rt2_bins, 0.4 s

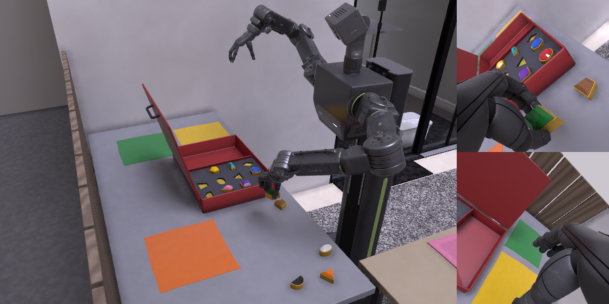R 353 -380 438, 0 0 -100, 100 0 0, 81, tips 13 -10 103, 18 89 104, 3 89 105, -11 90 102, -24 88 86. L 427 191 128, 0 1 -100, -15 99 1, 25, tips 13 -20 104, 19 -57 105, 5 -57 105, -9 -35 47, -18 -35 43. Base. Camera 861 1223 951, -22 -83 -51, -96 27 -2

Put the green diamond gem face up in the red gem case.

0 128 128 128 128 128 128 0 128 128 128 128 128 128 128 128 128 128 128 128 128 128 128 125 62 136 129 128 167 222 128 128 128 128 128 128 128 128 128 128 128 128 128 128 128 128 128 128
